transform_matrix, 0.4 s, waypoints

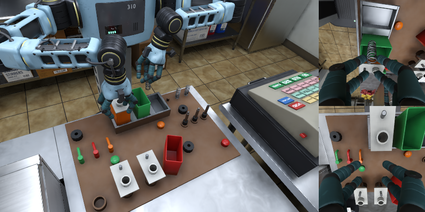R 447 -142 195, -1 0 -100, 2 100 0, 42, tips 19 -29 131, 19 29 131, -19 29 131, -19 -29 131. L 351 -3 208, 4 -37 -93, 100 9 0, 17, tips 19 16 131, 19 -17 131, -19 -14 130, -19 13 130. Base. Camera 862 -257 703, -55 36 -75, 46 88 9
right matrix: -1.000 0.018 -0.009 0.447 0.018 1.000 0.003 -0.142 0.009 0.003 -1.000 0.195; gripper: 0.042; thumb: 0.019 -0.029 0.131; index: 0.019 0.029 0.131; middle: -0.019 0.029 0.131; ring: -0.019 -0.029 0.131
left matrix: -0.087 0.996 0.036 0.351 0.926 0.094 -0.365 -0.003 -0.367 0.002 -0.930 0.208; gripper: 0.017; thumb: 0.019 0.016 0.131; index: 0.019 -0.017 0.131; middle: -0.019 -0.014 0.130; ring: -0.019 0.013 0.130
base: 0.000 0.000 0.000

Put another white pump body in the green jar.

right matrix: -1.000 0.027 0.005 0.554 0.027 1.000 0.000 -0.175 -0.005 0.000 -1.000 0.175; gripper: 0.041; index: 0.019 0.028 0.130; ring: -0.019 -0.030 0.131
left matrix: 0.000 1.000 0.004 0.357 0.928 0.002 -0.373 -0.091 -0.373 0.003 -0.928 0.232; gripper: 0.014; thumb: 0.019 0.015 0.131; index: 0.019 -0.015 0.130; ring: -0.019 0.014 0.130
base: 0.000 0.001 0.000
